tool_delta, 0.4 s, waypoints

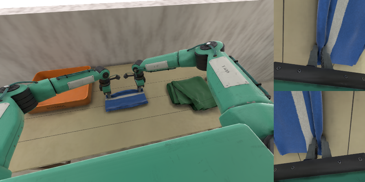R 18 638 505, 3 99 -14, -26 14 96, 10. L -203 639 448, 4 99 -14, 26 -15 -95, 9. Base. Head -12 52. Camera 659, 0 79 61, 100 0 0

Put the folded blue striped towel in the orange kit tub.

R500483458500499500496 L499517459501499500496 B500501500
